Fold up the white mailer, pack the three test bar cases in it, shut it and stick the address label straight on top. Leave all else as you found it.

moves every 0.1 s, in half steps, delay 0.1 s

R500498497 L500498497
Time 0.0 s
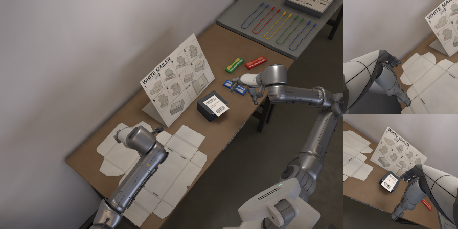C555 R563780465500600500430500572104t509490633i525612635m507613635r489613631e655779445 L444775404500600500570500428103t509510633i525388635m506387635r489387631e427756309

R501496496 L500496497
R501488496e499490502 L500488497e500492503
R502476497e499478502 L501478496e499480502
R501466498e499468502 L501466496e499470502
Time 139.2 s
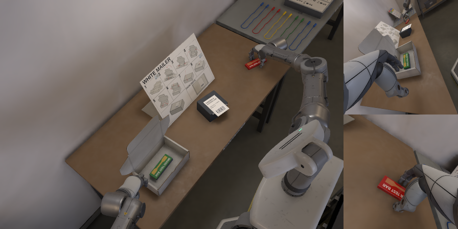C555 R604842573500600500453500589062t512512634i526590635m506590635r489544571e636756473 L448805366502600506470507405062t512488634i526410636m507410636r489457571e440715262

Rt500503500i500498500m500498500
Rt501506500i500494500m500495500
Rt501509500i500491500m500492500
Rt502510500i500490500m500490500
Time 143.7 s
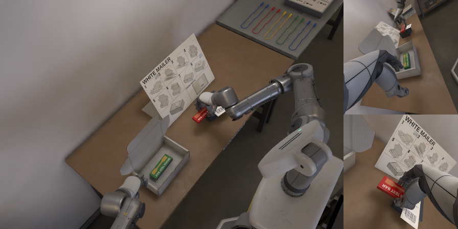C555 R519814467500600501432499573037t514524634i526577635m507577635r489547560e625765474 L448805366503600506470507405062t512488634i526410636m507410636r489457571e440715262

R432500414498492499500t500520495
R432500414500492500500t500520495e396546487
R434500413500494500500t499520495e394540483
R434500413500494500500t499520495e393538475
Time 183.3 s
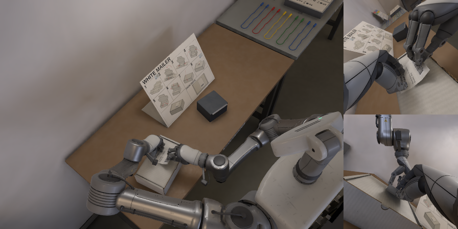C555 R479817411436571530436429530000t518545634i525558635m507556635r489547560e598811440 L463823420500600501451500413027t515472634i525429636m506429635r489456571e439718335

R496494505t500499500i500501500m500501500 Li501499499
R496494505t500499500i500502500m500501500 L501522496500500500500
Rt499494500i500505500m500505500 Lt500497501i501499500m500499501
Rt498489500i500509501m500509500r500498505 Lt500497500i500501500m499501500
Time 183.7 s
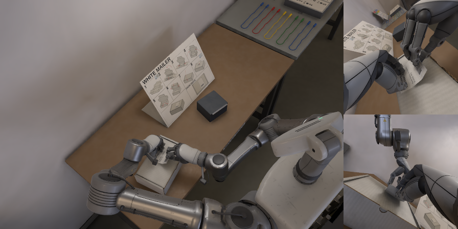C555 R478816412436571530436430530000t517544634i525559635m507558635r489547560e597811441 L463823420500600500452500412028t515472634i526428635m507427635r489456571e439717335

R506498499t498486499i501508500m500509500r500497507 Lt501491498i499504499m499504499r500500497
R518502494t498488499i501505500m500506500r500497507 Lt501485496i499508498m499507498
R522502492t499492499r500499506 Lt501488497i499506499r500500497
Rt499495500 Lt500493499m500502500r500500497
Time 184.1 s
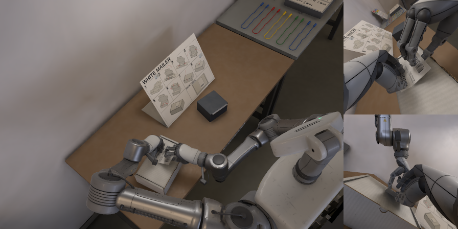C555 R479817412436571531436430530021t515531634i526568635m507567635r489544567e598812440 L463824420500600500452500412017t516465632i525432634m507431633r489456569e439717335

Rt500497500 Lt499500500i500498501r500500497
Rt500499500r500500501 Lt499503502i500496502m500497502r500500497
Rt500503500 Lt498505502i500495502r500499497
Rt501505501 Lt498507502m500496502
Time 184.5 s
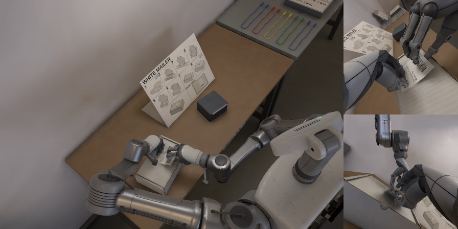C555 R481817411436571530436429530025t515527633i526569635m507568635r489544571e599812440 L463824421500600501451501413008t517460631i525435633m506434633r489456566e439718334

Lt498508502i501495502r500499499
R499500502 Li501494502m501495502r500500501
R499500502 Lt498509503r500500502
Rt500501500 Lr500501503
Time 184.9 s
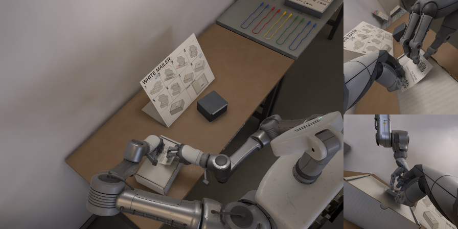C555 R481817411436571530436429530020t515532634i526569635m507568635r489544571e599812440 L463824421500600501451501413009t517460631i525435633m506434633r489455564e439719334

Lm500495502r500501503
Lt498510503
R503498500 Li501493502r500500502
R517494501e510496510 L504514495r500500502
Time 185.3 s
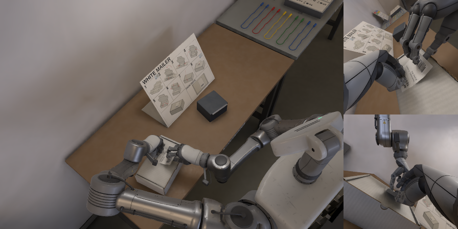C555 R481817411436571530436429530020t516533634i526569635m507568635r489544571e599812440 L463824421500600501452501413009t517459631i525435633m507433633r489456567e439719334

R533490503t500498500i500502500m500502500e523496516 L509510492
R540482513t499495500i500505500m500506500e533492523 L518510486
R543474526t499491500i500508500m500509500e538488529 L526510482
R544472534t498490499i500510500m500511500e541484532 L530512481
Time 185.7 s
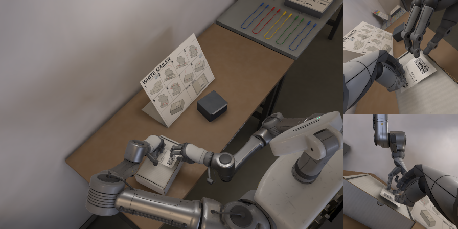C555 R486815412436571530436430530023t515531634i526571635m507570635r489544571e603811443 L464824420500600501452501412015t517463633i525431634m506430634r489456569e439718334

R543472536t498489499i500511500m500511500e541482532 L532512479
R541472535t498489500i500511500m500511500e541480532 L532512479r500500501
R543474533t498489500i500511500m500510500e542480530 L532512479
R543474533e544478529 L533512480
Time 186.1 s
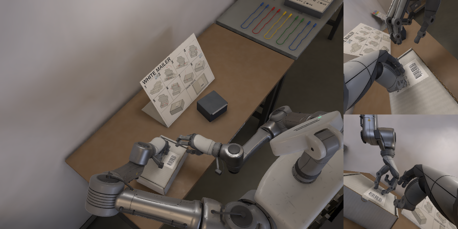C555 R495809420436571530436430530050t513518634i526584635m507584635r489544571e612807450 L469824417499600501452500412021t516466633i526429635m507429635r489456569e438716333

R541472535e544476529 L533512480
R541472535e545474530 L532512479
R541472535e546472528 L530512481
R541472535e548470527 L530512481
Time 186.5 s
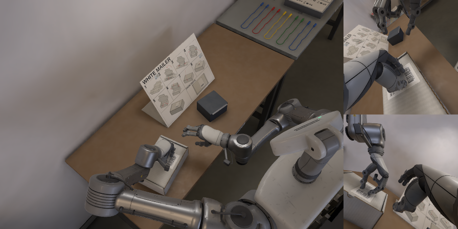C555 R504803427436571530436430530064t512511634i526591635m507591635r489544571e622802456 L475824414499600501452500413022t516467634i526429635m507429635r489456570e439716332

R538474529e544470524 L530512481
R524484518e526480515 L521512486
L509506492t499503500
L505486494t499507501i500495501m500494501
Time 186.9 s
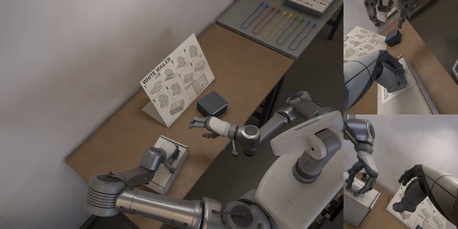C555 R512798433436571530436430530064t512511634i526591635m507591635r489544571e630797460 L480824411499600500452500413022t516468634i526429635m507429635r489456570e439715332

L502460494t497515501i500486501m500486501r500500501
L499432492t497518500i500482500m500482500
L497418488t498515500m500486500
R504498498 L495412486
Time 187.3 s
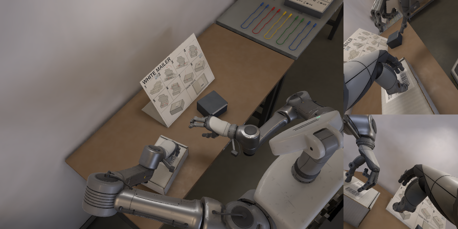C555 R511798433436571530436430530064t512511634i526591635m507591635r489544571e630797460 L480816410500600501452501413048t513481635i526416636m507416636r489456571e439708330

L495412486
L494414485i500499500
L493420487
L497450490
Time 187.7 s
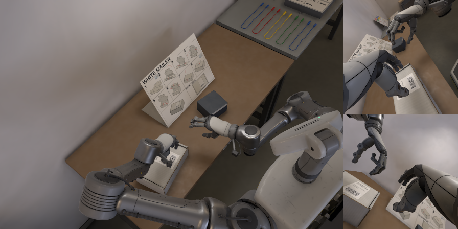C555 R512798433436571530436430530064t512511634i526591635m507591635r489544571e630797460 L479798407500600501452501413064t512490634i526410635m507409636r489456571e444692323

L500482497
L500498500
hold
hold
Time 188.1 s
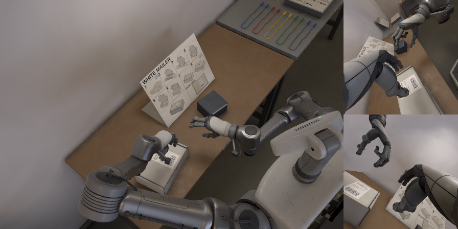C555 R512798433436571530436430530064t512511634i526591635m507591635r489544571e630797460 L478791406500600501451501413064t512490634i526409635m507409636r489456571e446686321

hold
R505498496
R505498496
hold
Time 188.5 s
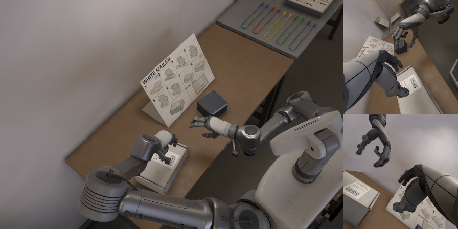C555 R512798433436571530436430530064t512511634i526591635m507591635r489544571e630797460 L478791406500600500451500413064t512490634i526409635m507409636r489456571e446686321

hold
hold
R502498497
hold
hold
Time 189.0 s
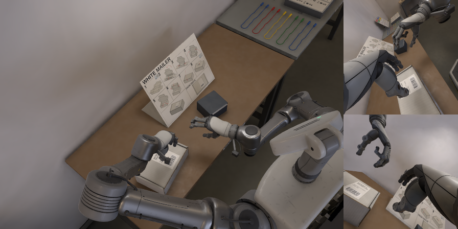C555 R512798433436571530436430530064t512511634i526591635m507591635r489544571e631797460 L478792406500600500451500413064t512490634i526409635m507409636r489456571e446686321

hold
hold
hold
hold
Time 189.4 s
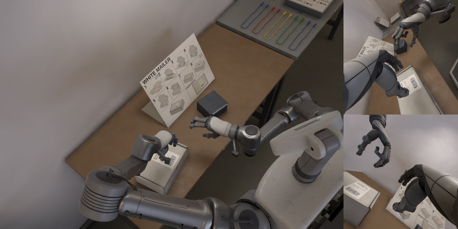C555 R512798433436571530436430530064t512511634i526591635m507591635r489544571e631797460 L478792406500600500451500413064t512490634i526409635m507409636r489456571e446686321

hold
hold
hold
hold
